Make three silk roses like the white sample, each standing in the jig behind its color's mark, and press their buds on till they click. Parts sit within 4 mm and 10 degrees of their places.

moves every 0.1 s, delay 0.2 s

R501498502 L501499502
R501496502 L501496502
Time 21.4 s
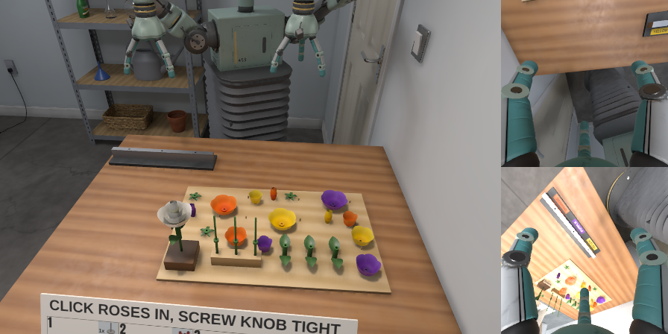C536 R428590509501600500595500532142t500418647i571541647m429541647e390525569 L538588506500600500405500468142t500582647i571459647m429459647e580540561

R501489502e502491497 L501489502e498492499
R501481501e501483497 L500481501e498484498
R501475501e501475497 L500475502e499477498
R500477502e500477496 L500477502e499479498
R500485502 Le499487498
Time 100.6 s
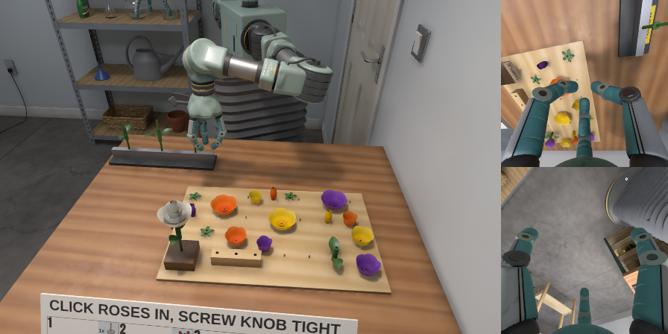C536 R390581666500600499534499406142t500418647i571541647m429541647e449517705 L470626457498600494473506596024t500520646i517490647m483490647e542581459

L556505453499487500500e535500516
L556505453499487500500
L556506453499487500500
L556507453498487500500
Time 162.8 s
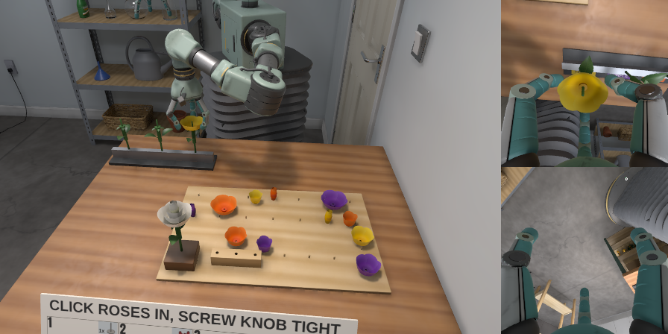C536 R390582666500600499534499406142t500418647i571541647m429541647e449516705 L454628492502600502413502450073t500545647i539477647m462478646e511587456

hold
L501494501
L501484500
L504474493
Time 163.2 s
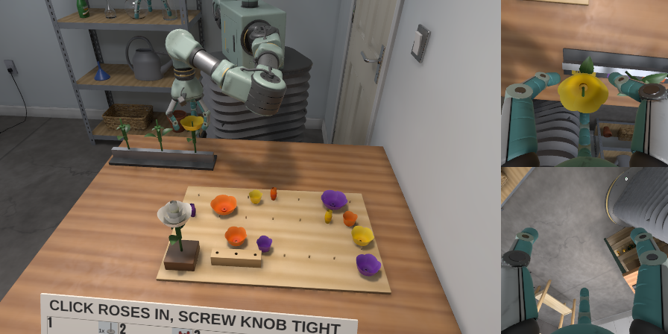C536 R390582666500600499534500406142t500418647i571541647m429541647e449516705 L454628492502600502413502450082t500549647i542475646m457475646e511587456

L510466480
L517469464
L524480450
L527495442
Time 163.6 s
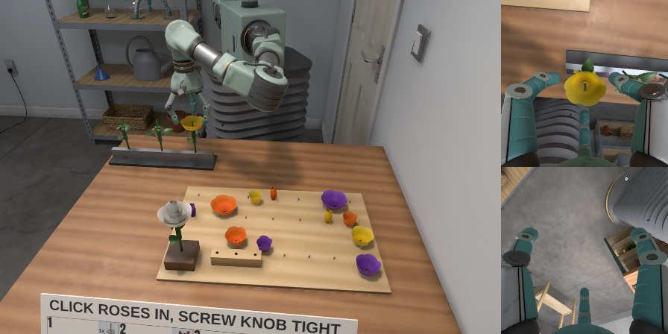C536 R390582666500600499534499406142t500418647i571541647m429541647e449516705 L456620489502600502413502450082t500549647i542475646m457475646e512584455

L529508438499500500500
L529516438
L528521439
L528525441499500501500
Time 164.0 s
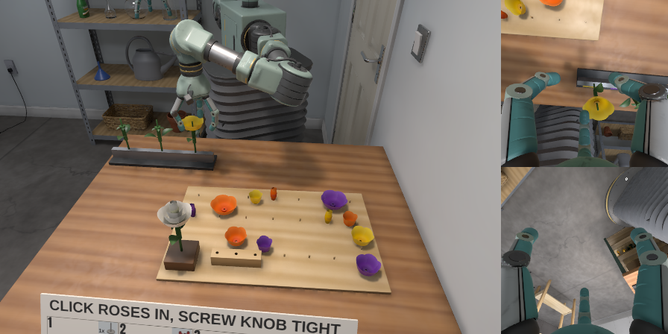C536 R391581666500600499534499406142t500418647i571541647m429541647e449516705 L464619471501600502413502450082t500549647i542475646m457475646e526581456

L527528442
L527532444
L526535445498500501500
L524538449
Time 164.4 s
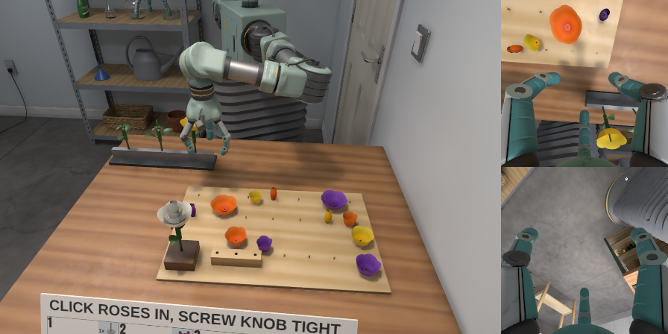C536 R390582666500600499534499406142t500418647i571541647m429541647e449516705 L472627451501600502413502450082t500549647i542475646m457475646e539581459

L522540453
L518538463
L513534475
L507524487
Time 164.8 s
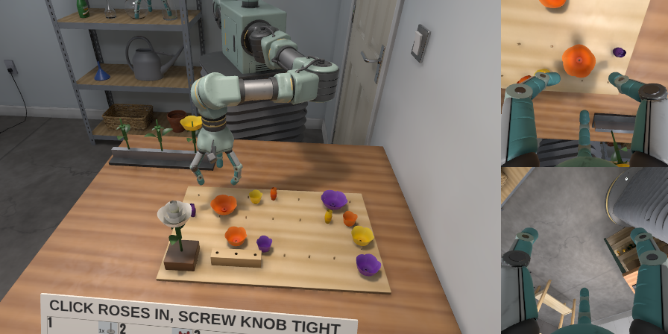C536 R390581666500600500534500406142t500418647i571541647m429541647e449516704 L480640435501600501413501450082t500549647i542475646m457475646e545581460

L503513495
hold
hold
hold
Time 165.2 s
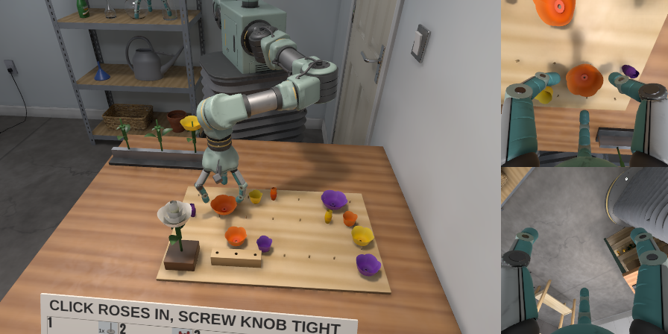C536 R390581666500600500534500406142t500418647i571541647m429541647e449516704 L482648429500600500413501450082t500549647i542475646m457475646e545582460

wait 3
L500498501
hold
hold
L501505502
L501512503
L501520503
L501522502
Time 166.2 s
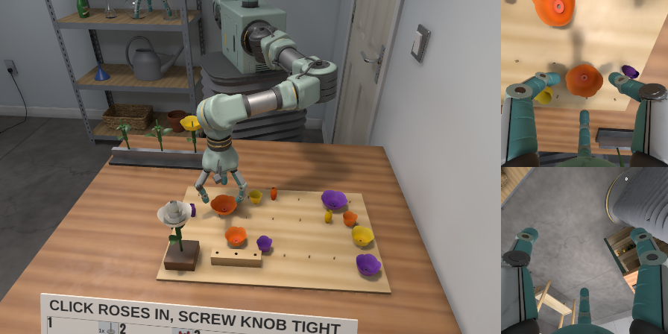C536 R390581666500600500534500406142t500418647i571541647m429541647e449516704 L482648430500600500413500450082t500549647i542475646m457475646e545582460

L501520501
L501516501
L501509501
hold
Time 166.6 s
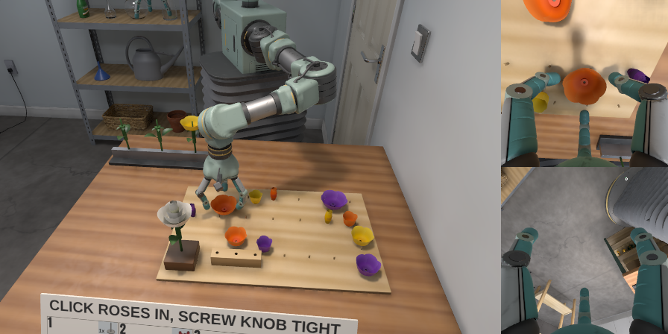C536 R390581666500600500534500406142t500418647i571541647m429541647e449516704 L482655430501600500413501450082t500549647i542475646m457475646e544582460

hold
hold
Lt500496500i496502500m504502500
Lt500495500i496503500m504503500
Lt500495500i496503500m504503500
